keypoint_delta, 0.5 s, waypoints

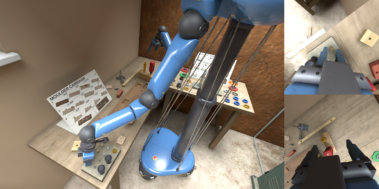R 141 492 1330, -26 93 28, 73 0 68, 94. L -231 738 330, -16 99 -6, -36 0 93, 30. Base. Camera 814, 5 63 78, 100 -8 0

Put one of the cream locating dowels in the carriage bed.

R500500500 L496527498498500500498500500 B500500500
